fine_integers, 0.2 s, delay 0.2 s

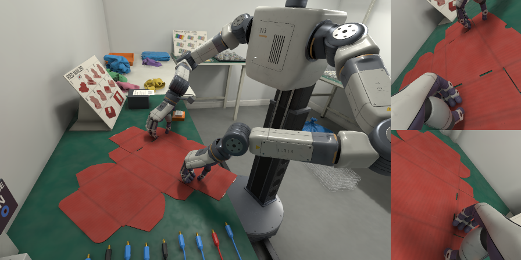R 512 -149 18, 1 0 -100, 97 22 1, 45, tips 15 18 124, 21 78 125, 4 78 125, -12 79 122, -28 80 109. L 503 148 16, 0 -1 -100, -64 77 -1, 8, tips 16 -37 123, 21 -60 124, 4 -61 124, -12 -65 122, -28 -67 109. Base. Camera 773 556 496, -45 -73 -52, -87 49 6
51246,-14901,1783,19541,24510,94,4462,1464,1815,12440,2085,7790,12526,449,7766,12508,-1240,7869,12190,-2793,8036,10934,50306,14807,1640,10683,-29541,146,822,1620,-3740,12272,2119,-5990,12422,424,-6133,12446,-1246,-6465,12176,-2774,-6727,10925,0,0,0

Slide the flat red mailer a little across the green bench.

49029,-14479,1248,20549,23719,41,5127,1654,1134,12435,2087,7728,12529,451,7767,12509,-1238,7876,12189,-2788,8051,10932,50789,15374,1280,9543,-29972,-29,2683,1392,-2510,12460,2119,-6797,12574,424,-6588,12567,-1249,-6513,12179,-2766,-6747,10922,6,6,0
